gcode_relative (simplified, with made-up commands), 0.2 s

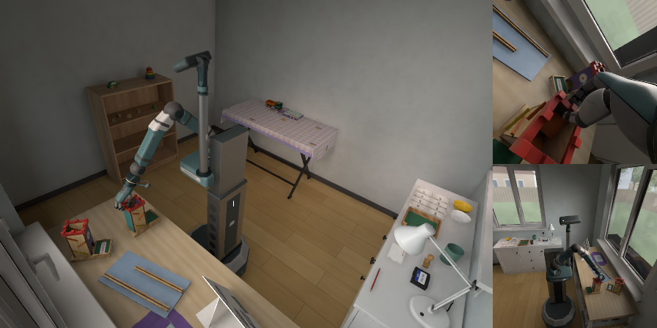R 135 571 209, 15 -3 -99, -7 100 -4, 17, tips 16 29 124, 21 61 125, 5 60 125. Base. Camera -995 1029 1284, 49 -66 -56, -77 -64 8

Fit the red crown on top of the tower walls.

G91 G1 X0.0 Y0.0 Z0.0 A0.0 B0.0 C0.0 S31.3
M100 (thumb) 0.0 -1.5 0.0
M100 (index) 0.0 3.4 0.0
M100 (middle) 0.0 4.0 0.0
